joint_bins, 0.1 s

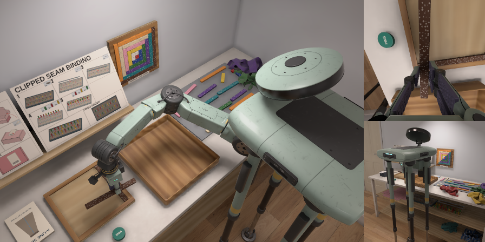R joints -26 105 -89 85 -74 93 24, 426 527 115, 0 -1 -100, 100 -6 0, 21. Torso joints 603. Base. Camera -213 710 1203, 52 -42 -74, -61 -79 2

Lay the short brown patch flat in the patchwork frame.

116 124 123 113 125 126 117 23 128 128 128 128
